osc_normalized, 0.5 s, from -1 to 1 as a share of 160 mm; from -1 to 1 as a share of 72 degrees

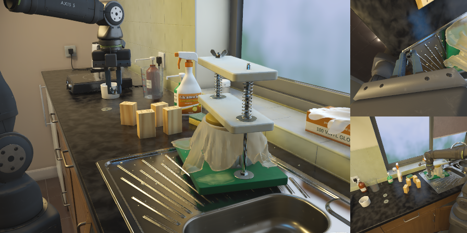R 367 -49 207, 0 0 -100, 66 -75 0, 18. Camera -342 -794 437, 77 56 -30, 58 -81 -2

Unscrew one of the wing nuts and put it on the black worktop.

[-0.011, 0.402, -0.592, -0.004, -0.001, -0.207, 0.78]
